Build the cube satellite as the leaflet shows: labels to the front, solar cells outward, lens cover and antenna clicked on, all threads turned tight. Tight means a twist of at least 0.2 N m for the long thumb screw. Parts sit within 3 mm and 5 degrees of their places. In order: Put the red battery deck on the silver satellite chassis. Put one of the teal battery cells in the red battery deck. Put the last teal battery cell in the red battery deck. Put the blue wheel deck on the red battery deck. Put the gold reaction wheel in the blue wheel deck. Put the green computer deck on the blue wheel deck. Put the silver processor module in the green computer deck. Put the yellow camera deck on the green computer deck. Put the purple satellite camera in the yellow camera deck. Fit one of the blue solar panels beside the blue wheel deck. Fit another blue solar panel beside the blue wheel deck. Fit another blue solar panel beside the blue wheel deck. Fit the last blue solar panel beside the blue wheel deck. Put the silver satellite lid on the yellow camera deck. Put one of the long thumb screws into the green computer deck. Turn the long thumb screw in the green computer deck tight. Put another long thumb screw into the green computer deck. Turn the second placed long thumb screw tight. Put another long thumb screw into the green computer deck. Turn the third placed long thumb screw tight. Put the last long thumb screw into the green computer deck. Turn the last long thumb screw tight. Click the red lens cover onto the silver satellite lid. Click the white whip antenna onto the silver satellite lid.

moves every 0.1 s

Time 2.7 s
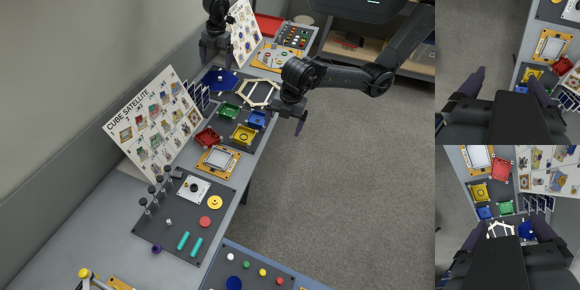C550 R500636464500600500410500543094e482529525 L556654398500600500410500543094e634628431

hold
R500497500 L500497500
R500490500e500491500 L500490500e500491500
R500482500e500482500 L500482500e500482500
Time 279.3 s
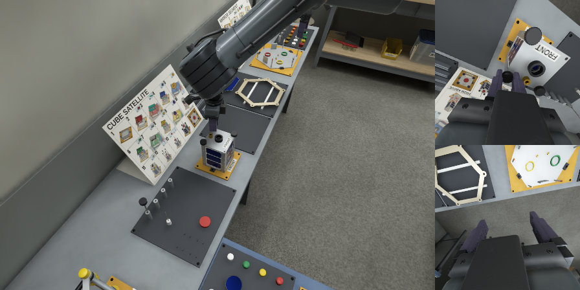C550 R606649558500600500543500590094e642516580 L498680425500600500475500403024e496572361

L499499501500553500500
L499499501500552500500
L499499501500553500500
L499499501500553500500
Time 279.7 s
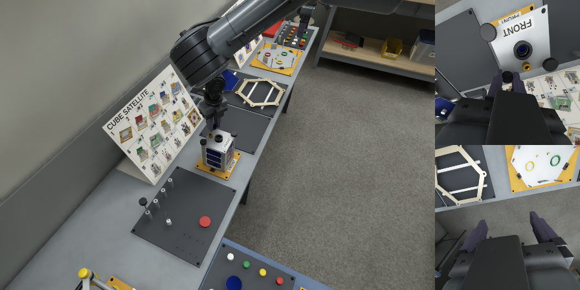C550 R606649558500600500543500590094e642516580 L498680425500600500412500452024e492567364

L499499501500553500500
L499499501500553500500
L500499501500553500500e490488511
L500499501500553500500
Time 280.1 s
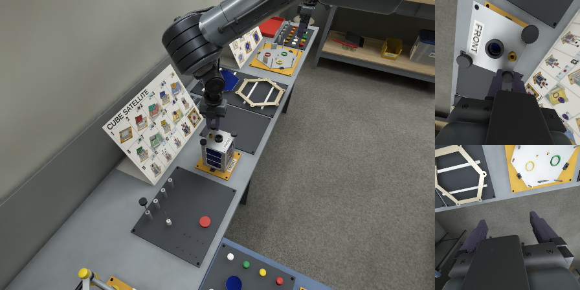C550 R606649558500600500543500590094e642516580 L497680425500600500405500531024e488563368

L500499501500553500500
L500499501500553500500
L500499501500549500510
L500499501500530500506
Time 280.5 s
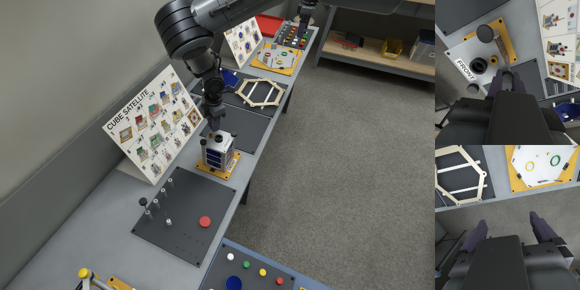C550 R606649558500600500543500590094e642516580 L497680425500600500455500589024e485558373

L500499501500510500500
hold
L500500499500496500500
L500500499500477500500
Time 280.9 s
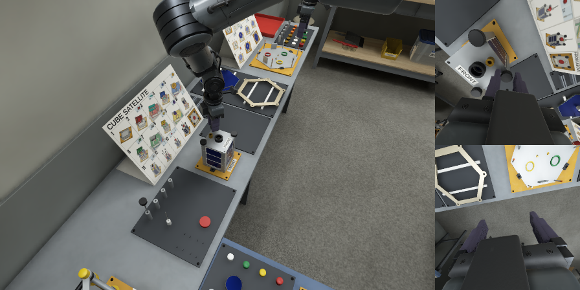C550 R606649558500600500543500590094e642516580 L497680426500600500461500592030e484557374

L500500499500457499500
L500501499500448499500
L500501500499447500500
L500500500500447500500
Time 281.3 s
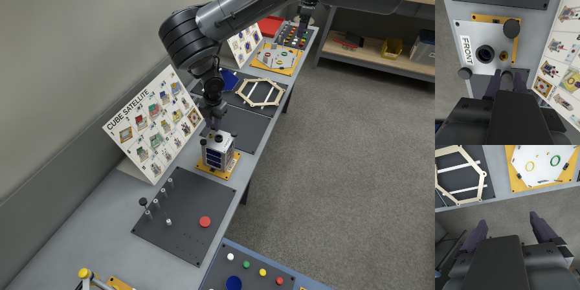C550 R606649558500600500543500590094e642516580 L497680425501600500410500543030e488562369

L500500500500447500500e507508491
L501500499500448500500
L500500501500448500500
L500500500499447500500
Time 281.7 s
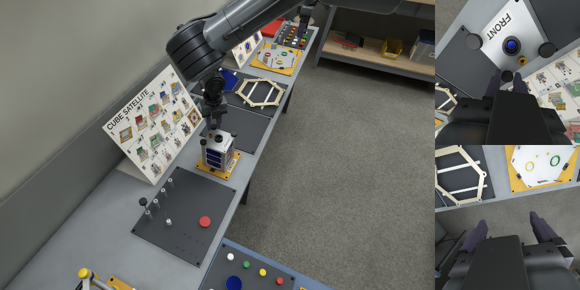C550 R606649558500600500543500590094e642516580 L497680425500600500407501464030e491566365

L500500500499447500500
L500500500500447500500
L500500500500447500500
L499500500500447500500
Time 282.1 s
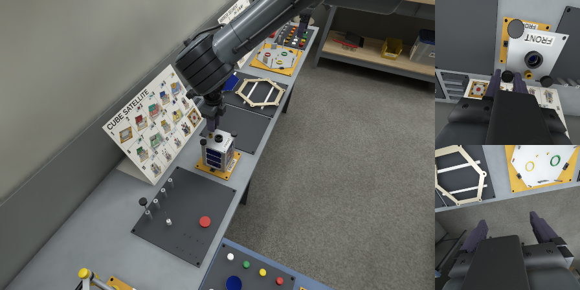C550 R606649558500600500543500590094e642516580 L497680425501600500463500407030e495571361

L500500500500447500500
L500500500499447500500e507508497
L500501501499447500500
L500500501500447500500
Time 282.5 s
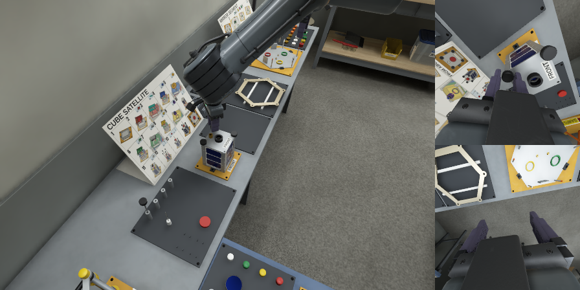C550 R606649558500600500543500590094e642516580 L497680426500600500543500410030e499575360

L501500499500447500500
L500500499500448500500
L500500501500448500500
L500500501500447500500e508508499
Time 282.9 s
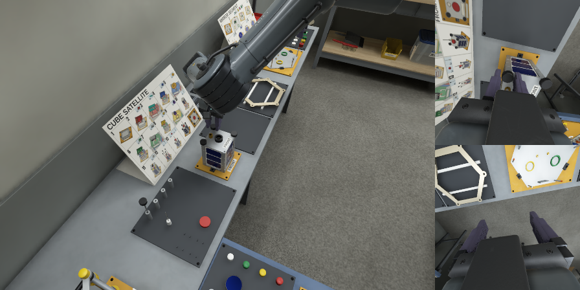C550 R606649558500600500543500590094e642516580 L497680426500600501595500469030e504580357

L500501500499447500500
L500500500500447500500
L501500500500447500500
L500500499500447500500
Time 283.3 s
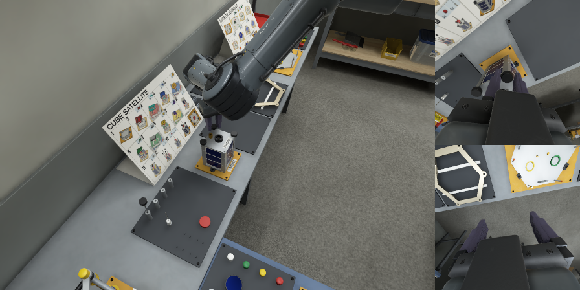C550 R606649558500600500543500590094e642516580 L498680425500600500587500549030e509584356

L499500500500447500500
L500500500500447500500
L500500500500448500500e510508501
L501500500500448500500
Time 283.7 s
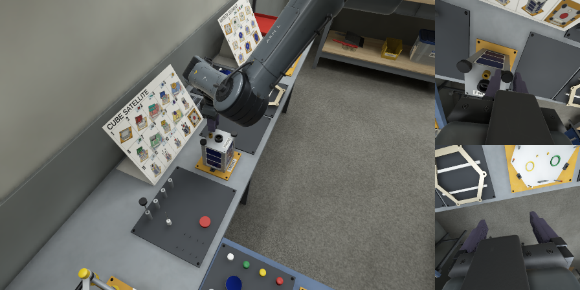C550 R606649558500600500543500590094e642516580 L497680425500600500525500597030e514588356

L500500500500450500500
L500501500500469499500
L499500501500490500500
hold
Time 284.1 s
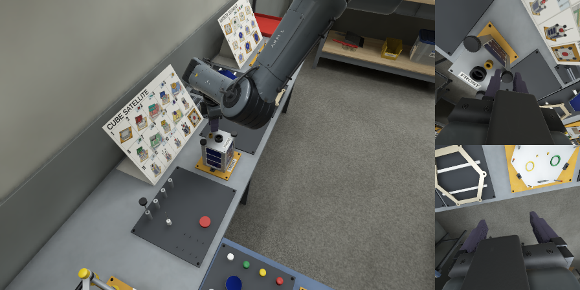C550 R606649558500600500543500590094e642516580 L497680425500600500477500597030e518591356

L501500500500501500470
hold
hold
hold
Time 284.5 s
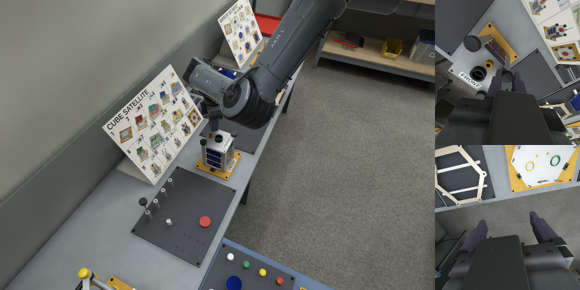C550 R606649558500600500543500590094e642516580 L497680425500600500478500597024e518591356

hold
hold
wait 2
L500500501500522500500
L500500501500545500500
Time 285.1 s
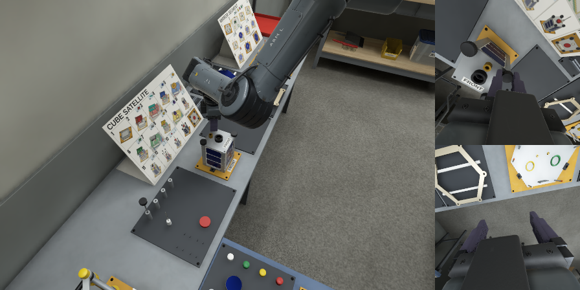C550 R606649558500600500543500590094e642516580 L497680425500600500501500600023e517590356

L500500501500552500500
L500500501500552500500
L500500501500552500500e485488500
L500500501500553500500
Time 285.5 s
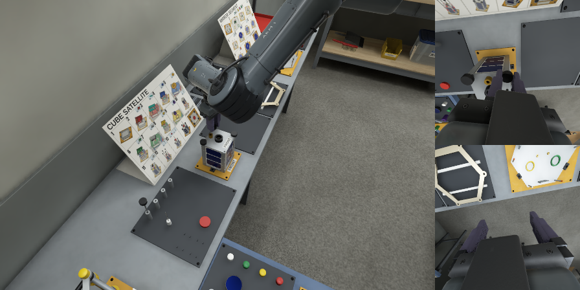C550 R606649558500600500543500590094e642516580 L497680425500600500573500568023e511585356

L500500500500553500500
L500500500501552500500
L500500500501552500500
L500500501500552500500
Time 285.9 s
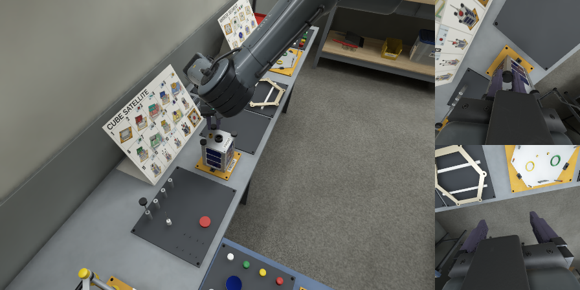C550 R606649558500600500543500590094e642516580 L497680425500600500600500494023e506581357

L500500500500553500500
L500500500500553500500
L499500500500552500500e488489505
L499500500500552500500
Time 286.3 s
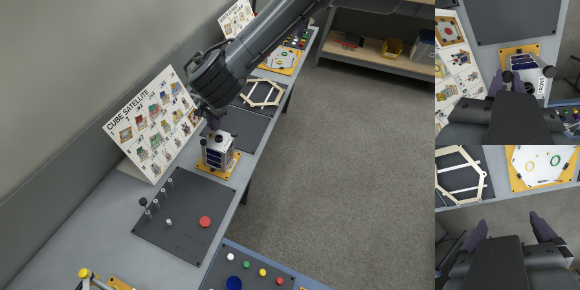C550 R606649558500600500543500590094e642516580 L498680425500600500564500423023e501577358

L499500500500553500500
L499500500500552500500
L499500501500552500500
L499500501500552500500
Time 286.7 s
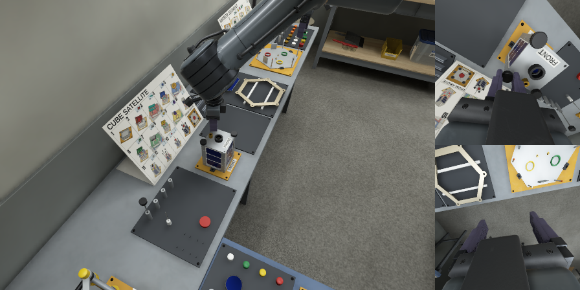C550 R606649558500600500543500590094e642516580 L498680425500600500489500401023e497573361

L499500501500552500500
L499500501501553500500e489488506
L499500501501553500500
L499499501501552500500
